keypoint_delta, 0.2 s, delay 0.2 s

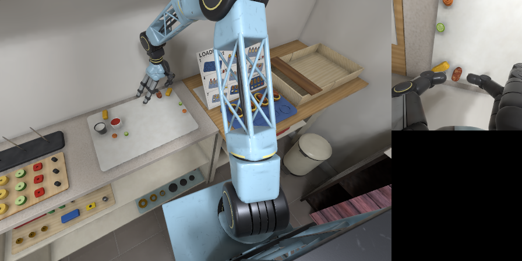R -185 675 749, -3 100 3, -74 0 -67, 42, tips 0 -34 158, 30 123 159, 0 31 160, -30 124 157. Camera 761, 0 82 57, 100 0 0

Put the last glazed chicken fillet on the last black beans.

R468518533500500506496500496t500500500i500502498m500500500r500500500
